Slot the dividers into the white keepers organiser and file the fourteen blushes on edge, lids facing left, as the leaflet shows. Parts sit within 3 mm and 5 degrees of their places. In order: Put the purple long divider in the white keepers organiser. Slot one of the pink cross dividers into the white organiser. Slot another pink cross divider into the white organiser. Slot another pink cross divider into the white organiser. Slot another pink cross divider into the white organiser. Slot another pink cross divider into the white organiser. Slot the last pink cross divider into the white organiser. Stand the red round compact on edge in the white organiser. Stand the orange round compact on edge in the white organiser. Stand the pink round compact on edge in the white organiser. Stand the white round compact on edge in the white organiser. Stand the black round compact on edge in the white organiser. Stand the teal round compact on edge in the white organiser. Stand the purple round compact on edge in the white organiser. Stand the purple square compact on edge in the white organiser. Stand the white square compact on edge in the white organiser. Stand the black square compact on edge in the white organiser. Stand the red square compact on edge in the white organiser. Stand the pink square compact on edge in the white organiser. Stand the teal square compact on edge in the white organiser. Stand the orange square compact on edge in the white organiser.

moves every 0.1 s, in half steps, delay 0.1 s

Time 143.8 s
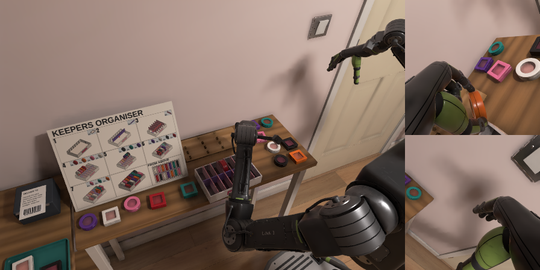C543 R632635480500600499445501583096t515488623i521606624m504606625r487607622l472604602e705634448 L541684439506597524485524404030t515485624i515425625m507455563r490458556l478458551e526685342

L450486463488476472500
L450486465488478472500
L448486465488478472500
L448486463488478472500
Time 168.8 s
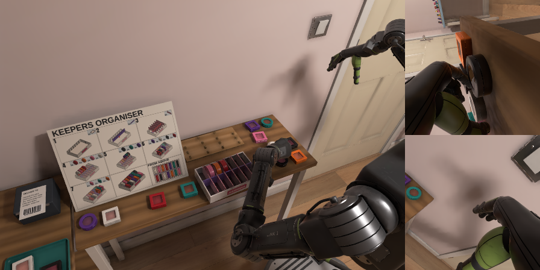C543 R632635480500600499445501583096t515488623i521606624m504606625r487607622l472604602e705634448 L574705448489559580401500487043t515493625i515413626m506457574r490460566l479461559e532691339

Lt500497500i501503500
hold
Lt500496500i500503500
Lt500497500i500504500
Lt500497500
Lt500497500i500504500
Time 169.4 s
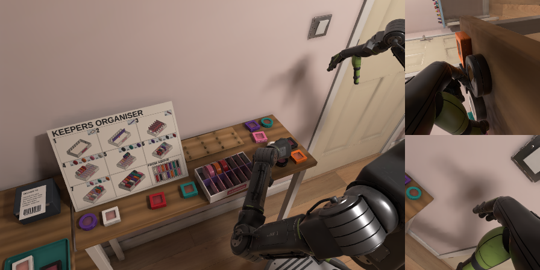C543 R632635480500600499445501583096t515488623i521606624m504606625r487607622l472604602e705634448 L573705448489559580401500487038t515490625i515417626m506457574r490460566l479461559e532691339

Lt500497500i500505500
Lt500497500
Lt500496500i500505500
Lt500499500i500503500
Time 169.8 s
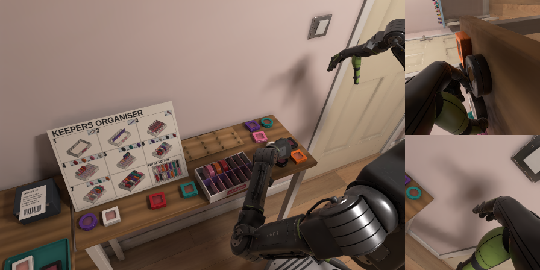C543 R632635480500600499445501583096t515488623i521606624m504606625r487607622l472604602e705634448 L573705448489559580401500487032t515487625i515422626m506457574r490460566l479461559e532691339

Lt500494499i500507499m500500499r500500499l500500499
Lt501490499i501511498m500500497r500500497l501500497
Lt501488499i501511498
Lt500487498i501512498m500500497r500500497l501499497
Lm500500497r500500497l501499497
Li501512498m500500497
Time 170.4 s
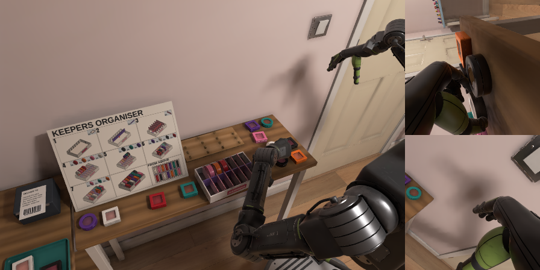C543 R632635480500600499445501583096t515488623i521606624m504606625r487607622l472604602e705634448 L573705448489559580401500487030t515486625i515424625m507456571r490460563l479461556e532691339

Lm500500497r500500497l500500498
L500494498
L500488498t501487499m500500497r500499497l500500498
L496472497e501500506
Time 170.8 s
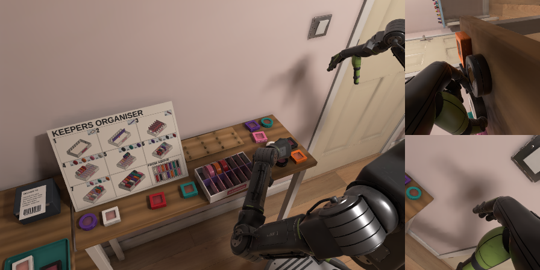C543 R632635480500600499445501583096t515488623i521606624m504606625r487607622l472604602e705634448 L573705448489559580401500487030t515485624i515424625m507456567r490460559l479460553e532691339

L491452495500498498500m500500497l500499499
L485448490495494491500m500499498r499499498l500499499
L476460487490484485500
L468472484487478478500
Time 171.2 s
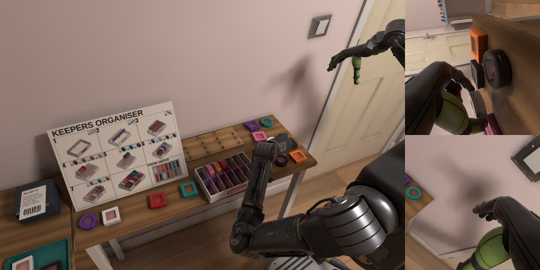C543 R632635480500600499445501583096t515488623i521606624m504606625r487607622l472604602e704634448 L572697447489560579401502485030t515485625i515424625m507456564r490459557l479460552e531690340

L462476479485476476500m500499499r500498499l500499500
L457476478485476476500
L457476478485476476500
L458478478485476478500
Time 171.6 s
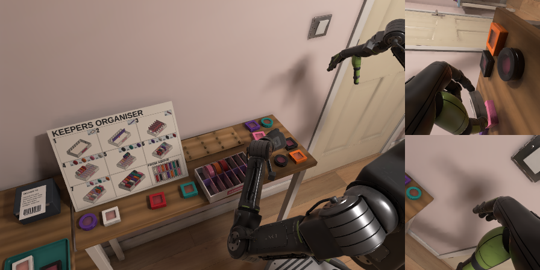C543 R632635480500600499445501583096t515488623i521606624m504606625r487607622l472604602e704634448 L564692443488570570407517467031t515485625i515424625m507455563r490457556l478459551e529690337

L458476478485476478500
L457476478485476476500
L457478478485476476500
L456478480485476476500e497498492
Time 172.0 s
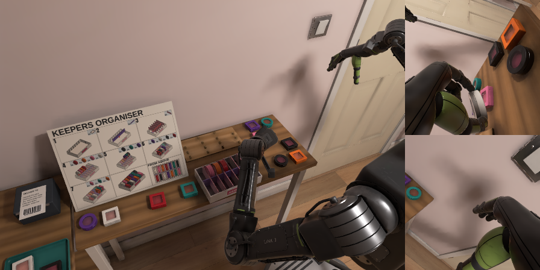C543 R632635480500600499445501583096t515488623i521606624m504606625r487607622l472604602e705634448 L555688438490580559419528449031t515485625i515424625m507455562r490457556l478458551e527689334

L456480480485476476500e497498494
L457482478485476478500
L457482478485476478500
L457482478485476478500
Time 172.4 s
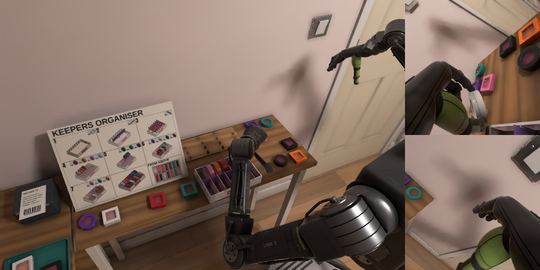C543 R632636480500600499445501583096t515488623i521606624m504606625r487607622l472604602e705634448 L545684434495588548435534432031t515485625i515424625m507455562r490457556l478458551e526688332

L455484478485476476500
L455484478485476476500
L455486478485476476500
L454486480485476478500
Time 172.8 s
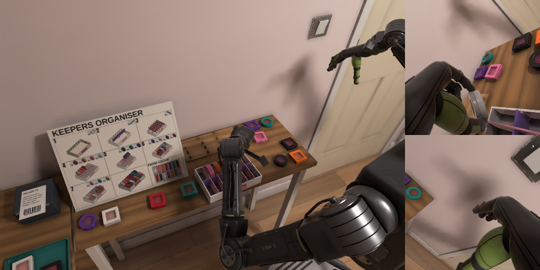C543 R632635480500600499445501583096t515488623i521606624m504606625r487607622l472604602e705634448 L536681429504593538456536418031t515485625i515424625m507455562r490457556l478458551e523687330

L454488480483476478500
L457490478485476478500
L455490478485476476500e493494495
L457492478485476476500e494494497
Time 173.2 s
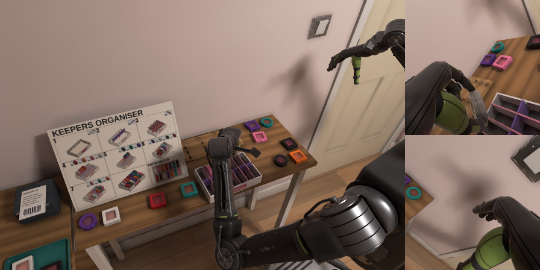C543 R632635480500600499445501583096t515488623i521606624m504606625r487607622l472604602e705634448 L526679424515595528478531408031t515485625i515424625m507455562r490457556l478458551e520684328

L457492478485476478500e490492497
L455494478485476478500
L455494478485476476500
L455494476485476476500
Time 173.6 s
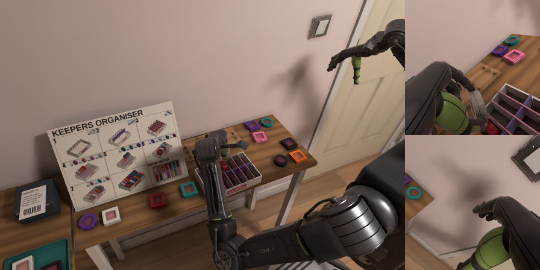C543 R632635480500600499445501583096t515488623i521606624m504606625r487607622l472604602e705634448 L517678419528594521500522403031t515485625i515425625m507455562r490457556l478458551e518683327

L455496476485476478500
L455496478485476478500
L455496478485476478500
L457496478485476476500
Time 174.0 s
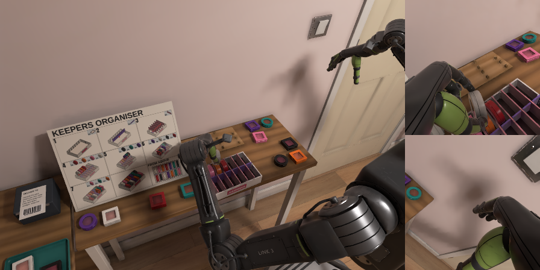C543 R632635480500600499445501583096t515488623i521606624m504606625r487607622l472604602e705634448 L508678414541589517521509403030t515485625i515425625m507455562r490457556l478458551e515680326

L460498479485476476500
L462506479485478480500
L466518481488482484500
L476526485493488489500
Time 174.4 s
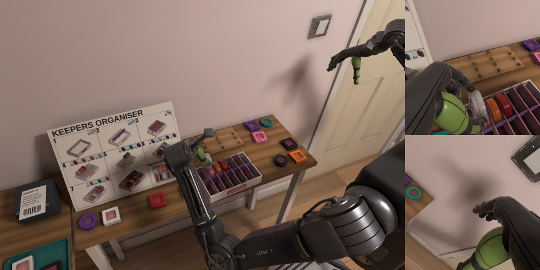C543 R632635479500600499445501583096t515488623i521606624m504606625r487607622l472604602e705634448 L499678410554583516538493408030t515485625i515424625m507455562r490457556l478458551e513678325

L489530492
L498524498
L502512498
hold
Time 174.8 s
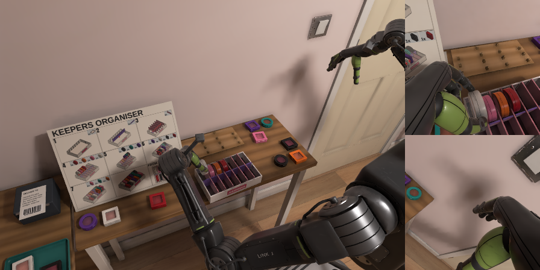C543 R632635479500600499445501583096t515488623i521606624m504606625r487607622l472604602e705634448 L496684408557580516542488410030t515485625i515424625m507455562r490457556l478458551e514679323

L500498498t499488498
hold
L500500500
L502502502
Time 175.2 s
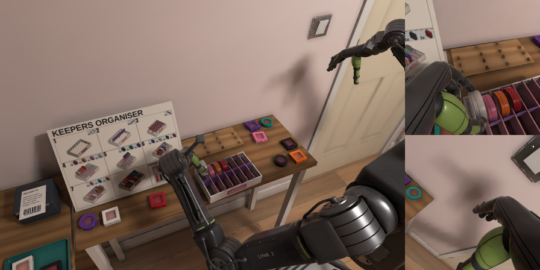C543 R632635479500600499445501583096t515488623i521606624m504606625r487607622l472604602e705634448 L496684408557581516542488410030t514485624i515424625m507455562r490457556l478458551e514679322

L501512504
L502526502500502498500t502488498
L502534500
L500536500500500500500
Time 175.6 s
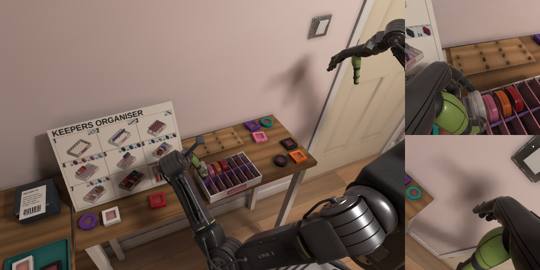C543 R632635480500600499445501583096t515488623i521606624m504606625r487607622l472604602e705634448 L496688409557580516542488410030t514485624i515424625m507455562r490457556l478458551e515680323

L500528498
L500518498
L500508498
hold
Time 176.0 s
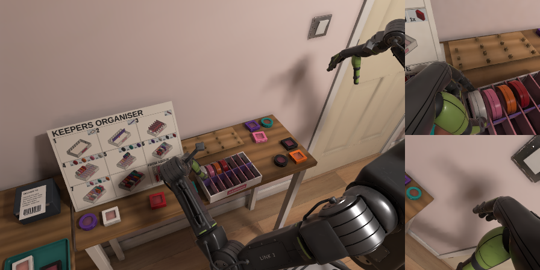C543 R632635479500600499445501583096t515488623i521606624m504606625r487607622l472604602e705634448 L496694409558580516542488410030t514485624i515424625m507455562r490457556l478458551e517682322

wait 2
Lt501491499i501509499
Lt501493500i501507499m500500501
Lt501495500i501505500m500501502r500501501l501500501
Lt501496500m500501503r500501503l501501502
Lt501497500i500504500m500501504r500502503l501501503
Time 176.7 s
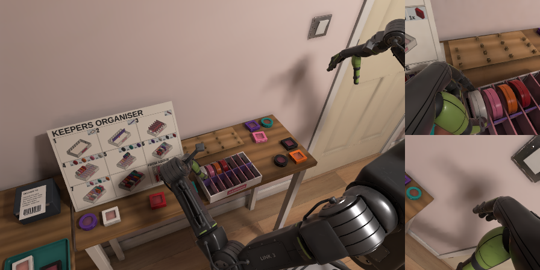C543 R632635480500600499445501583096t515488623i521606624m504606625r487607622l472604602e705634448 L496695409557580516542488410031t515485624i515424626m506455564r490457556l478458552e517682322

Lm500501504r500501503l500501503
Lt500498500i500503500m500500502
Lt500499500i500501500m500500499r500500499l500500499
Lt500501500i500499500m500499497
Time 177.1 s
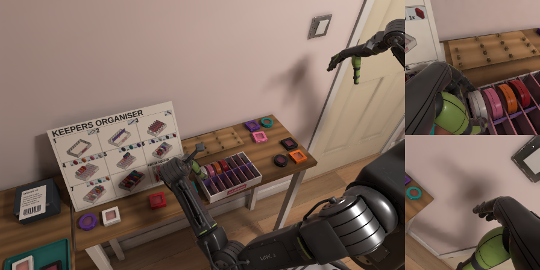C543 R632635479500600499445501583096t515488623i521606624m504606625r487607622l472604602e705634448 L496695409557580516542488410031t515486625i515424626m506456568r490458560l478460555e517682322

Lt500503500i500496500
Lt500504500i500495500m500500499r500499499
Lt500502500
hold
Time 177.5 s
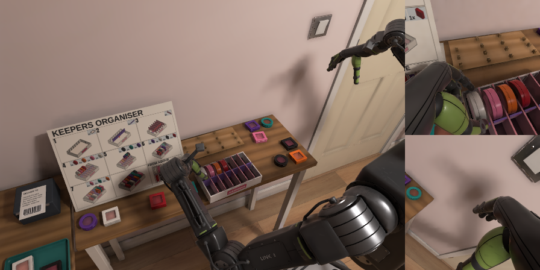C543 R632635479500600499445501583096t515488623i521606624m504606625r487607622l472604602e705634448 L496694409557580516542488410036t515489625i515420626m507455565r490458558l478460553e517682322

Lt500499500i500498500m500501504r500501503l500500502
Lm500500506r500502504l500501504
Lm500500506r500502504
Li500500499m500500505r500502503l500500503
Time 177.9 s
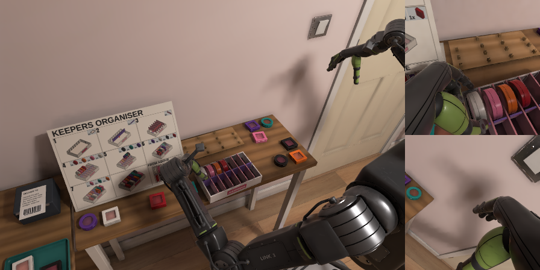C543 R632635480500600499445501583096t515488623i521606624m504606625r487607622l472604602e705634448 L496695409558580516542488410037t515489625i515418626m507456570r490459561l478460556e517682322

Lr500500502
Lr500500502l500500502
Lm500500501r500500502
L500492498r500500502
L502482498l501500501
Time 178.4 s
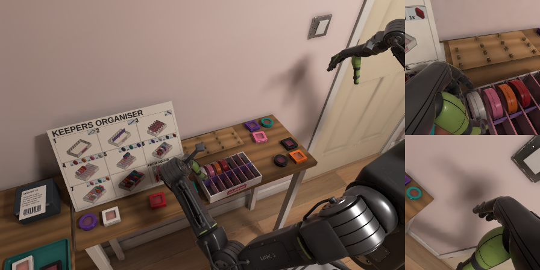C543 R632635479500600499445501583096t515488623i521606624m504606625r487607622l472604602e705634448 L496695409558580516542488410036t515489625i515418625m507456574r490460564l478460559e517682322

L504464499
L506452501502502502500
L518460502507512511500
L531478506512520518500t500501500i500499500l500501500
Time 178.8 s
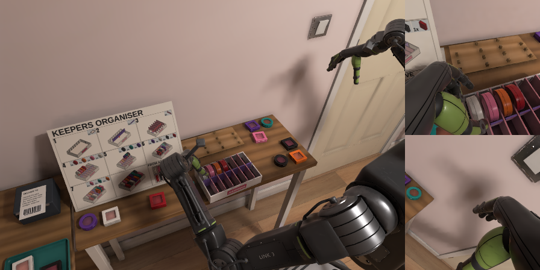C543 R632635479500600499445501583096t515488623i521606624m504606625r487607622l472604602e705634448 L497688409557581516541489410036t515489625i515418625m506456574r490460566l479460560e515680323

L543490508513524522500
L549494509515526524500
L549494509515526524500t500501500i500499500
L549494509515526522500t500502500i500498500e516516502
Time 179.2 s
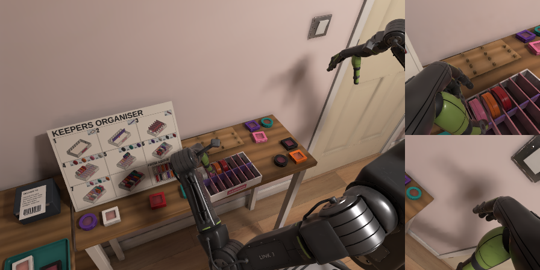C543 R632635479500600499445501583096t515488623i521606624m504606625r487607622l472604602e705634448 L505685411546588515526503404037t515489625i515417625m506456574r490460566l479461560e517682322

L549494511515526522500
L549494509515524522500
L549494509515524522500
L549496509515524522500t500501500i500499500
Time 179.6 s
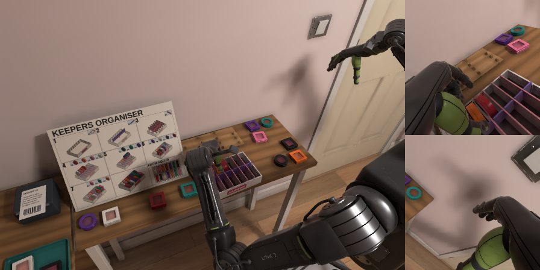C543 R632635480500600499445501583096t515488623i521606624m504606625r487607622l472604602e705634448 L515684414533593518506517402040t515491625i515415625m506456574r490460566l479461560e519685322

L550498507515524522500
L550498507515526522500t500502500i500498500
L549498509515526524500
L549498509515524524500t500502500
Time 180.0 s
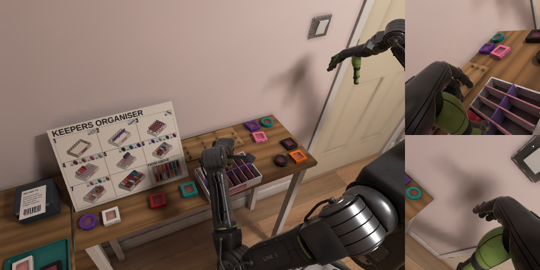C543 R632635480500600499445501583096t515488623i521606624m504606625r487607622l472604602e705634448 L525684416520595523484527405041t515492625i515414625m506456574r490460566l479461560e522687322

L550500507513524522500
L548502506513524522500
L548504506515526522500
L550506507515526522500
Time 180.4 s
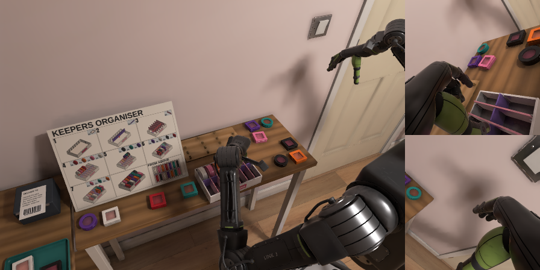C543 R632635480500600499445501583096t515488623i521606624m504606625r487607622l472604602e705634448 L535684419507595531461531413044t515494625i515413625m506456574r490460566l479461560e523688322

L548508506515524522500
L548508506515524522500e516512504
L548508506515524522500
L548508506515524522500
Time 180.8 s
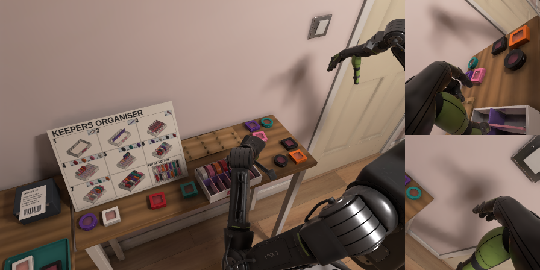C543 R632635480500600499445501583096t515488623i521606624m504606625r487607622l472604602e705634448 L545686421497591541440531426044t515494625i515413625m506456574r490460566l479461560e526690323

L548510506515526524500
L548512506515526524500
L548512506515524522500
L546512506515524522500
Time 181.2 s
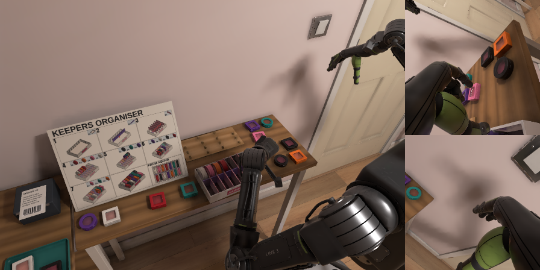C543 R632635480500600499445501583096t515488623i521606624m504606625r487607622l472604602e705634448 L556689424490585552422526442044t515494625i515413625m506456574r490460566l479461560e528691324

L546512506515524522500
L546512506515526522500
L546514506515526522500
L544514506515524522500
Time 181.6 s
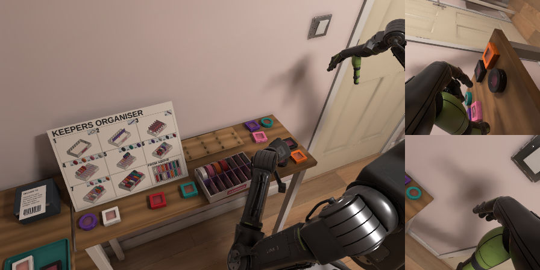C543 R632635480500600499445501583096t515488623i521606624m504606625r487607622l472604602e705634448 L566691426486576563410516461044t515494625i515413625m506456574r490460566l479461560e529692326

L544514506513522522500
L540512503512522520500e510506513
L530508502510518515500
L518504500507510509500
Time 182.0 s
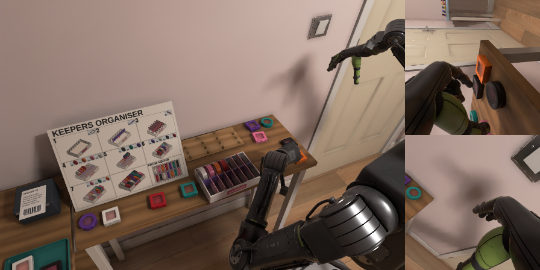C543 R632635480500600499445501583096t515488623i521606624m504606625r487607622l472604602e705634448 L575694429486567573402504478044t515494625i515413625m506456574r490460566l479461560e531693329

L506500499503504504500
hold
hold
L500498498
L500500498500502500500
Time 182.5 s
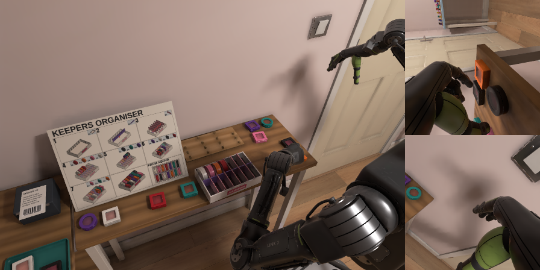C543 R632635480500600499445501583096t515488623i521606624m504606625r487607622l472604602e704634448 L578695429486564575401499483044t515494625i515413625m506456574r490460566l479461560e531693329

L498504498500508500500
L494510499500516498500
L492518499500524498500
L490522499500530500500
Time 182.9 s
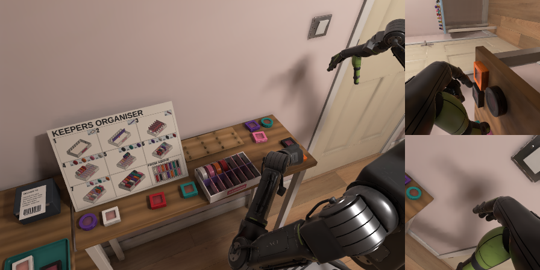C543 R632635480500600499445501583096t515488623i521606624m504606625r487607622l472604602e704634448 L578696429491564576401500489044t515494625i515413625m506456574r490460566l479461560e529692329

L492530499500524500500
L496534499500514498500
L498528498
L499516496500502500500
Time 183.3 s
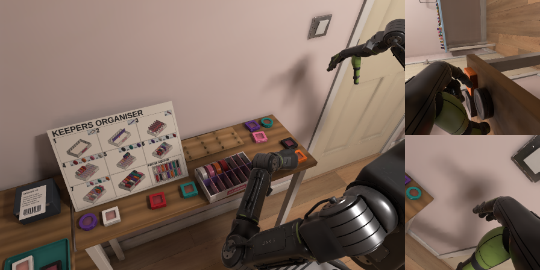C543 R632635480500600499445501583096t515488623i521606624m504606625r487607622l472604602e705634448 L577703430505564576400500506044t515494625i515413625m506456574r490460566l479461560e525689329

L501508496
hold
hold
Lt500496500i500506501
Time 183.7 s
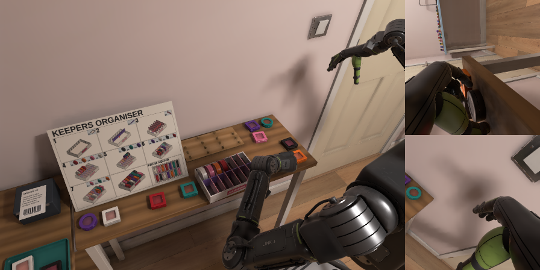C543 R632635480500600499445501583096t515488623i521606624m504606625r487607622l472604602e705634448 L577706429505564576400500507044t515494625i515413625m506456574r490460566l479461560e525689328

hold
Li500505500
Lt500497500i500504500
Lt500497500i500505500
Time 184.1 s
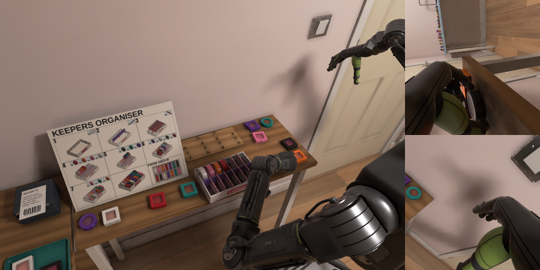C543 R632635480500600499445501583096t515488623i521606624m504606625r487607622l472604602e705634448 L577706429505565576400500507037t515490625i515419626m506456574r490460566l479461560e526689328

Lt500497500i500505500
Lt500496500i500506500
Lt500500499i500502500
Lt500496500i500505499m500500499
Lt501491499i501509498m500500497r500500497l501500498
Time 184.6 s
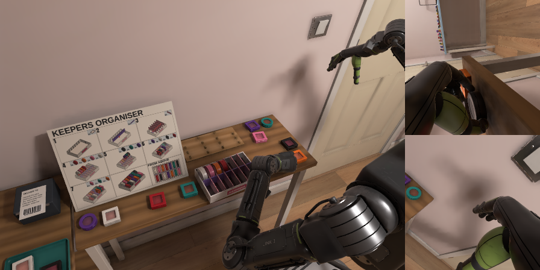C543 R632635480500600499445501583096t515488623i521606624m504606625r487607622l472604602e705634448 L577706429505565576400500507033t515488624i515424626m507456574r490460566l479461560e526689328

Lt500487499i501511498
Lm500500497r500500497l501500497
Lt500486498i501511498m500500497r500500497l501500497
Lt501487499i501512498m500500497r500500497
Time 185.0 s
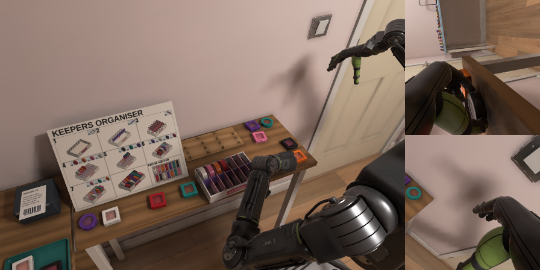C543 R632635480500600499445501583096t515488623i521606624m504606625r487607622l472604602e704634448 L577706429505565576400500507031t515487624i515425625m507456571r490460563l479461557e526689328

Lm500500497r500500497l500500498
Lm500500497r500500497l500500498
L498490498
L498480498m500500497r500499498l500499498
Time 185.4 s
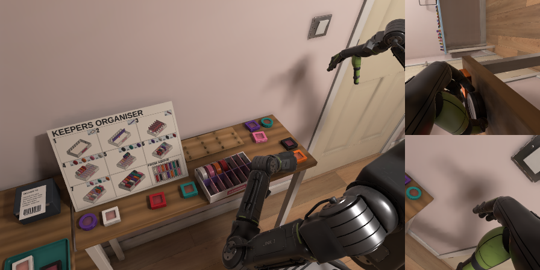C543 R632635480500600499445501583096t515488623i521606624m504606625r487607622l472604602e705634448 L577706429505565576400500507031t515487624i515425625m507456567r491460560l479461554e526689328

L494462497
L488448496498496498500
L486456498491488489500m500499498r499499499l500499499
L486474500486480482500
